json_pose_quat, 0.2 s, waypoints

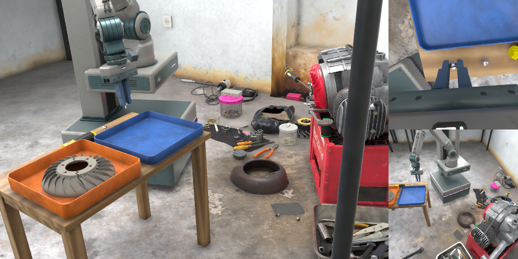R 198 -458 501, 11 -7 -99, -40 -92 2, 13. Base. Camera 746 -1589 952, -25 87 -42, 97 25 -6
{"arm": {"position": [0.198, -0.458, 0.501], "rotation": [0.025, 0.977, -0.201, 0.064], "gripper": 0.013}, "base": [0.000, 0.000, 0.000]}

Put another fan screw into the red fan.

{"arm": {"position": [0.253, -0.418, 0.507], "rotation": [0.059, 0.973, -0.155, 0.162], "gripper": 0.000}}
